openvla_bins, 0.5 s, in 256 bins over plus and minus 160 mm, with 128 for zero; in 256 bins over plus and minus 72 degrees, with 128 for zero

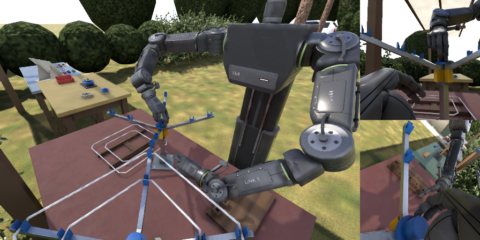R -86 8 740, -1 85 52, 73 37 -58, 37, tips 12 14 105, 20 64 105, 5 64 105, -8 34 55, -19 33 49. L 15 160 667, -22 3 98, 84 52 17, 40, tips 12 -13 105, 20 -66 105, 5 -65 105, -9 -34 55, -18 -33 50. Base. Camera 641, 1 -86 -52

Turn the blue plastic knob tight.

129 129 127 129 47 78 117 128 128 128 128 128 128 128 128 128 128 128 128 128 128 128 128 128 128 128 128 128 128 128 128 128 128 128 128 128 128 128 128 128 128 128 128 128 128 128 128
